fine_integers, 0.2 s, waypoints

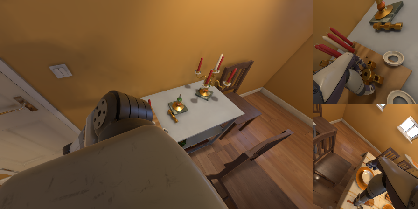R 488 -391 1321, 0 0 -100, 100 0 0, 96, tips 15 -12 123, 21 106 124, 4 106 125, -13 107 122, -28 104 102. L 209 440 820, 0 0 -100, -43 -90 0, 40, tips 16 -9 124, 15 -84 125, 7 -44 75, -10 -40 66, -22 -39 60. Base. Head 66 50. Camera 81 71 1600, 26 59 -77, 92 -40 0
48757,-39058,132096,-22212,-22212,3,9600,1493,-1203,12307,2112,10564,12424,394,10632,12533,-1255,10668,12163,-2815,10435,10223,20851,44000,82013,30614,-6989,18,3953,1555,-926,12431,1486,-8381,12510,659,-4378,7450,-992,-4011,6593,-2155,-3893,5966,0,0,0,11586,8725

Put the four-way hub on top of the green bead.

48756,-39045,132023,-22209,-22219,-4,9600,1492,-1200,12307,2112,10562,12425,393,10631,12533,-1256,10666,12164,-2815,10434,10224,20828,44016,81990,30611,-6990,17,3449,1455,-1426,12431,1486,-7781,12510,660,-4380,7461,-996,-4007,6584,-2134,-3889,5973,3,-3,-6,11575,8723
